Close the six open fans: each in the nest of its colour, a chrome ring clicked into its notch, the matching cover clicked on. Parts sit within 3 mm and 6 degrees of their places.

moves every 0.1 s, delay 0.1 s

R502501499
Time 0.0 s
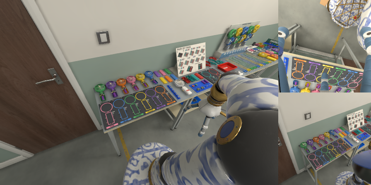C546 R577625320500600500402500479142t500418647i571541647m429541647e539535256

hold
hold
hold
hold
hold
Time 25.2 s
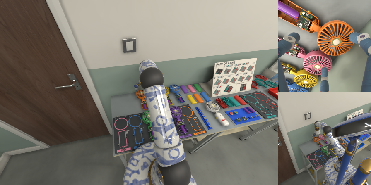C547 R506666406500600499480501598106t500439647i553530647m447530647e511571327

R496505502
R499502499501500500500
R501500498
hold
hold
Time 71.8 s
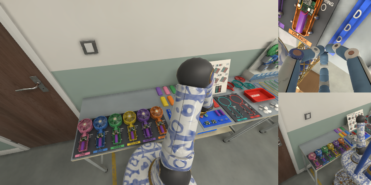C547 R560672330462592494591539514006t500491645i511504646m488505646e539549306

R466499524500496500500
R470506520500497501500
R481510512
R492512504
R499509500
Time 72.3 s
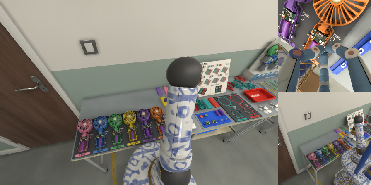C547 R544670341462592491590539519006t500491645i511504646m488505646e531549307

hold
hold
hold
hold
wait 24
R498502502500501500500
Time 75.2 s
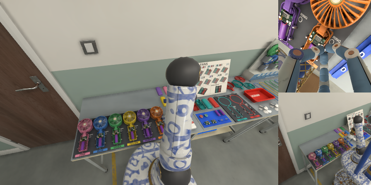C547 R544672341462592492590539519006t500491645i511504646m488505646e531550308

R497503504500502500500
R496504505501502500500
R496505504501502500500
R497505502
R498504500
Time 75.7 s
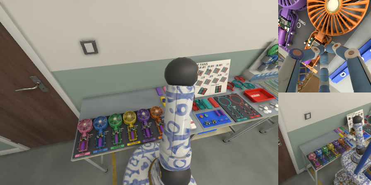C547 R542674344461592493591539516006t500491645i511504646m488505646e531551310

R498503498
R499503498
hold
R500502499
hold
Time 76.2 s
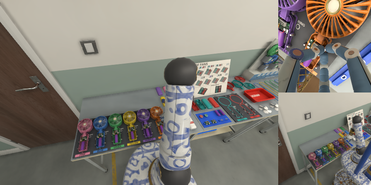C547 R541675344461592493591539516006t500491645i511504646m488505646e531551310

R500501498
Rt500498501i498500499m503500499
Rt500495502i501502500m500502500
Rt500493501i503504500m498503500
Rt500494501i504504500m497503500
hold
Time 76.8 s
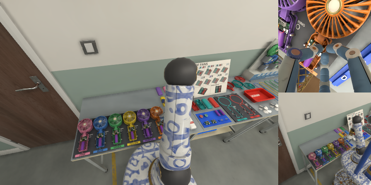C547 R541676344461592493591539516010t500487646i511506646m489507646e531551310

hold
hold
hold
R501498499
R502496499
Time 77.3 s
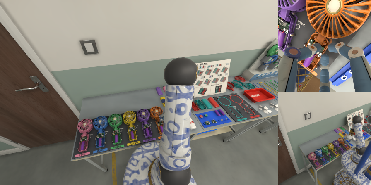C547 R541675344461592493591539516017t500484647i514509646m486508646e531551310

R504496501
R506496502
R505498501
hold
R500500499
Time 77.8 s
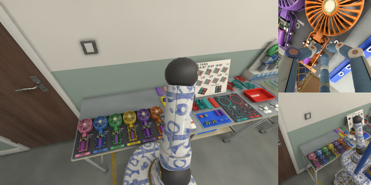C547 R543673345461592493591539516017t500484647i515509646m486508646e531551310

hold
R501500499500500499500
R502499499501499493500
R502499498503498487500
R502500497503498485500
R502501498503498486500
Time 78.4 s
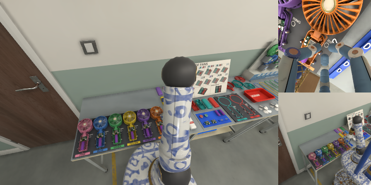C547 R543673345473596495594527518017t500484647i515509646m486508646e528549307

R502503499502499490500
R501505498501499494500
R501506498
R500506498
R501506499
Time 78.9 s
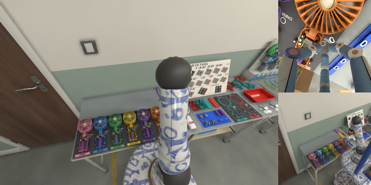C547 R544675344486599497597514521017t500484647i515509646m486508646e523547303

R501505499
R500504499
R500504499
hold
hold
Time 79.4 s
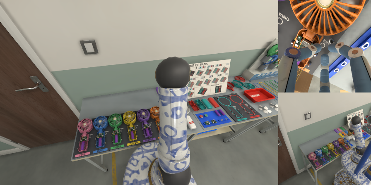C547 R544677345486599497597514521017t500484646i515509646m486508646e523548306

hold
R502496498
R503492499
R503490501500499501500
R504491503499497503500
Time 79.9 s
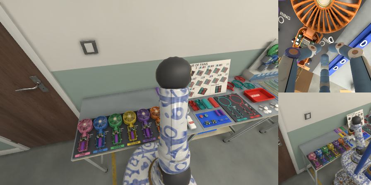C547 R545675345486599497597514521017t500484647i515509646m486508646e523547304

R506495505497494508500
R507499506495492512500
R508502507494490513500
R507502506494490513500
R506502506494490513500
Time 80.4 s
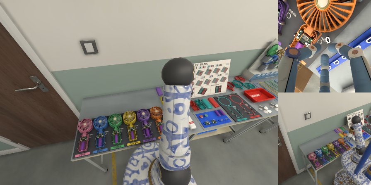C547 R548673348470594486589533532017t500484647i515509646m486508646e529552311

R507503506495490513500
R507503506495490513500e515532531
R506503506495490513500
R506503507495492511500
R506502506496494508500
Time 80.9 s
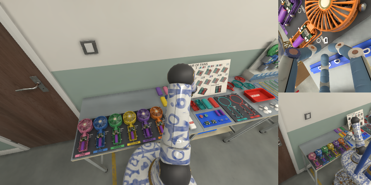C547 R550674352452582470571557543017t500484647i515509646m486508646e538564323

R504502503499497504500
R501501500500499501500
hold
hold
hold
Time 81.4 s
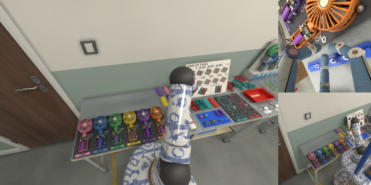C547 R551674353449579465565561544017t500484647i515509646m486509646e542569327

R499501497
R497502497
R495502497
R495502497
R495502496500501500500
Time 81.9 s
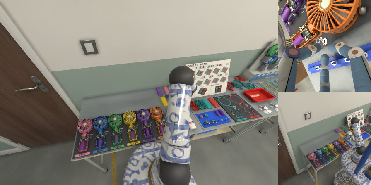C547 R550675353449579465566561544017t500484647i515509646m486509646e541569327

R496502496
R496501497
R496501497
R495502497
R495502497
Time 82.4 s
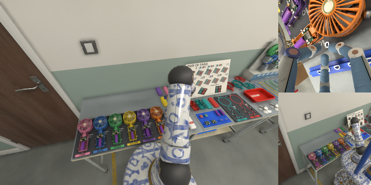C547 R547675351449579466566561544017t500484647i515509646m486509646e540568326

R496502497500501501500
R496502496
R497503496
R497504497
R498505498
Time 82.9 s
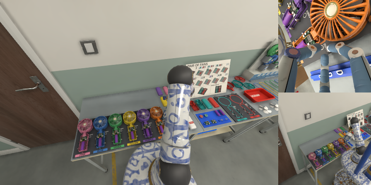C547 R545676350448579466566562543017t500484647i515509646m486509646e539567326

R499505499
R500504499
hold
hold
R500502498
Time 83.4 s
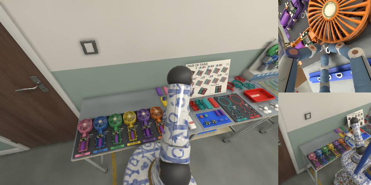C547 R545678350448579466566562543017t500484647i515509646m486509646e539568327

hold
hold
R501501499
R501502499
R500502499
R500502499
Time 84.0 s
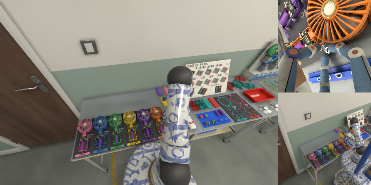C547 R545679350448579466566562543017t500484647i515509646m486509646e539569327

hold
R500502498
R500502498i500500501
R500500499
R500500499m499500501
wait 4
Rt500503500i497499500m503499500
R500501498501499500500t500505500i495498500m505498500
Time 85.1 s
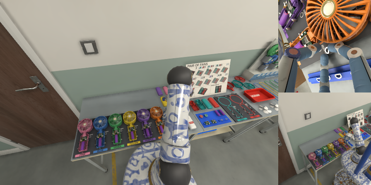C547 R545679350448579466566562543017t500484647i514508647m486508647e539569327

Rt500505500
Ri498499500m503499500
Rt500504498i495497497m505497497
Rt500502500i498499500m502499500
Rt500502499i496498498m503498498
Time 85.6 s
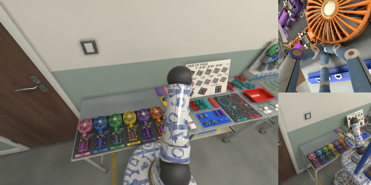C547 R545679350448579466565562544004t500490646i509505646m492505646e539568327

Rt500502499i497498499m502498499
R501500499t500499500i501500500m499500500
R502496499t500502499i498498499m503499499
R502493499499501499500
R502492498496505497500
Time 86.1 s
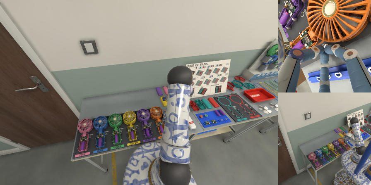C547 R545678350449579466566561544001t500491646i507504645m493504645e539568327

R502493498493510495500i498499499m502499499
R502494498491512494500t500496500i502502500m497502500
R502495498491512493500t500487501i511507501m489506501
R501495498491511493500t500482501i516510501m484509501
R501495498491511494500t500484501i515509501m485509501
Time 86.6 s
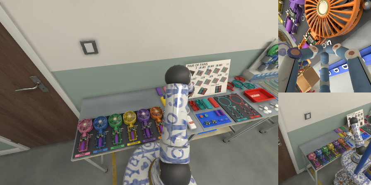C547 R546674350451579464578558522013t500484646i512507646m488507646e537567326

R502495498492512494500
R502495497493510494500t500497500
R501497497496506496500
R500500499498502499500
hold
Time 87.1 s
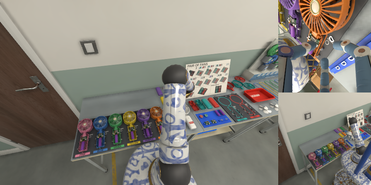C547 R547672349452579463585552501040t500472646i524514647m476514646e534566326

hold
R495503497
R491505496
R489507496
R490509497
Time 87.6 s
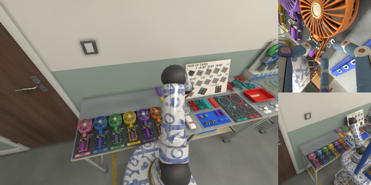C547 R544673349452579462585552501040t500472646i524514647m476514646e533567326

R493509498
R498507499
R500504499
R500502498
R499501496
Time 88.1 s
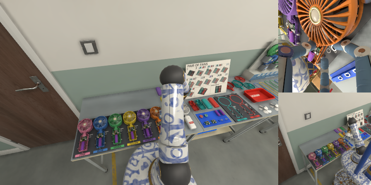C547 R541676348452579462585552501040t500472646i524514647m476514646e532568327

R499500494
R499500494
R498500495
R497501495
R497501495
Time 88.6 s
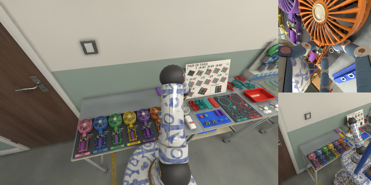C547 R540676346452579462585552501040t500472646i524514647m476514646e531567327

R498500495
R499500495
R500501493
R501501493
R503500493
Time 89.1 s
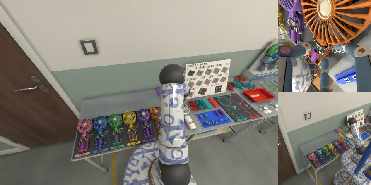C547 R540677344452579462585552501040t500472646i524514647m476514646e531566326

R504500492
R504500491
R504501492
R503501494
R501500497
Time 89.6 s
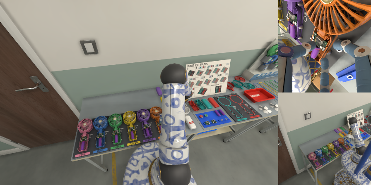C547 R541677340452579462585552501040t500472646i524514647m476514646e532564325

R501496499
R502492499501501500500t500502500i498498500m502499500
R505493500505505500500t500508500i493496500m507496500
R510495500510509499500t500511500i490494500m510494500
R512498500512510498500t500503499i496498499m503498499
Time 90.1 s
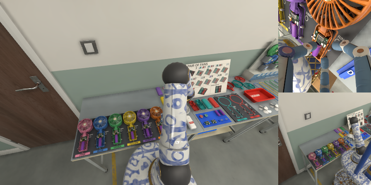C547 R543674341450581469585552500032t500476647i521512647m479513646e533562322

R512500501512511498500t500501500i499499500m501499500
R512502501512511498500t500503500i498499500m503498500
R512502501511511498500t500504499i496498499m504498499
R511502500510510499500t500501500i499499500m501499500e505500499
R510502500509508499500t500501500i499499500m501500500
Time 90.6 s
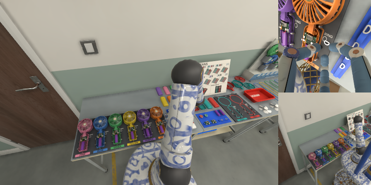C547 R549674343450586495586550494021t500482646i516509646m484509646e538555315

R507502500t500502500i497498499m503498499
Rt500501501i499500501m500500501
Rt500501499i498499499m502499499
Rt500502499i497498499m503498499
R499501498t500500501i501500500m500500501
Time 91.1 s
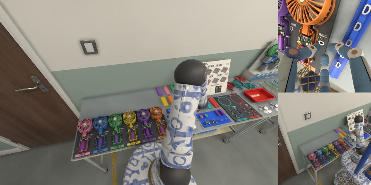C547 R552674344450587505586550491016t500484646i514508646m486508646e540554313

R496502499500496502500t500499501i501501501m499500501
R492503499500491503500
R490504499500487504500
R489505498500485505500
R492507498500488504500
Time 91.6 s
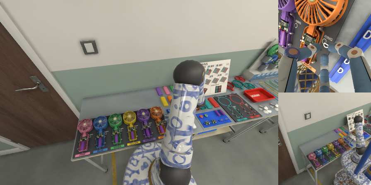C547 R548675343446584497584554504017t500483647i514508647m486508646e540556315

R495509499500491503500
R497508499
R499507499
hold
hold
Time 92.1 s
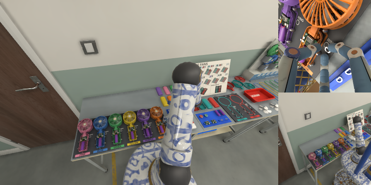C547 R545679343444582491581557513017t500483647i514508646m486508646e541560320

hold
Rt500505500i496498500m504498500
hold
Rt500505500i496498500m504498500
Rt500505500i496497500m505498500
Rt500505500i496497500m504498500
Rt500505500i496497500m504498500
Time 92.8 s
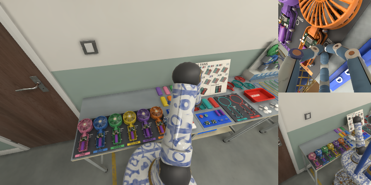C547 R545679343444582491581557513007t500489647i510506647m490506647e541560320

Rt500505500i499500500m501500500
Rt500502499i496498498m504498498
R501502498t500502498i495498497m505497497
Rm505497497
hold
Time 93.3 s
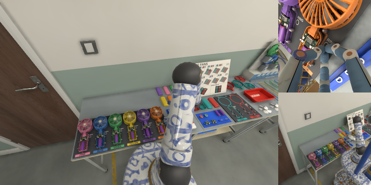C547 R545679343444582491581557513002t500493647i509504647m491504647e541560320

R500501499
hold
hold
hold
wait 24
R500497499
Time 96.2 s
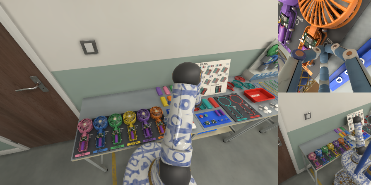C547 R545679343444582491581557513002t500493646i509503647m491504647e541560320

R501494499
R505492499
R508491500
R506495500
hold
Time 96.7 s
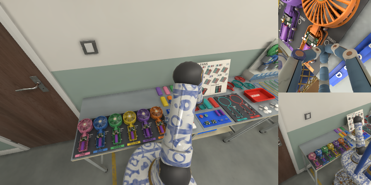C547 R547676343444582491581557513002t500493646i509504647m491504647e541558318

hold
R500500499
hold
R502499502
R504495507
R505492516500497500500
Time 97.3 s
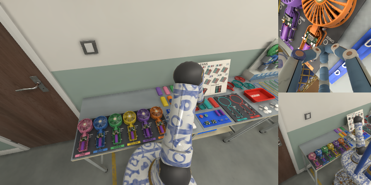C547 R548675345444582491581557513002t500493646i509504647m491504647e541558318

R504490525500491500500
R502492530500486500500
R499495532500484500500
R496498531500483500500
R494500529500482500500
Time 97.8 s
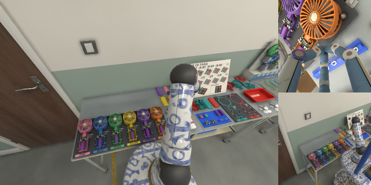C547 R549670359447582479576557530002t500493646i509504647m491504647e540563323

R493500527501482500500
R493500527501482500500
R493501527500482500500
R492501526500482500500
R489501524500482500500
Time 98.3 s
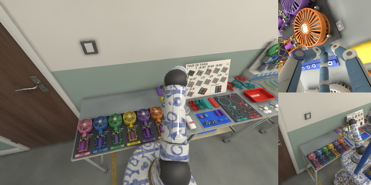C547 R545670375457582462561558554002t500493646i509504647m491504647e538575332

R484502521500482500500
R479504518500482500500
R475505516501482500500
R473508515501483500500
R473512514500484500500
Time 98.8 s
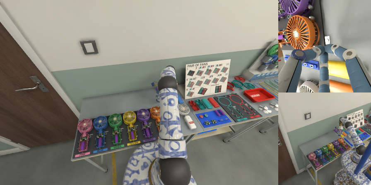C547 R535672386473582450539557572002t500493646i509504647m491504647e534590339

R479516509499489500500
R489518501500495500500
R496516496
R499511494
R500507494
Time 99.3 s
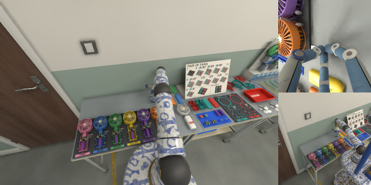C547 R528680391480581446529558576002t500493646i509504647m491504647e530605344

hold
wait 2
R500500494
R500501494
Rt500499499i497500498m503500498
Rt500494500i502503499m498503499
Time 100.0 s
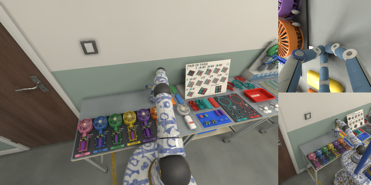C547 R528681391480582446529558576002t500493646i509504647m491504647e530605344

Rt500491501i505504500m495504500
Ri506505500m494504500
hold
Ri502502500m498502500
hold
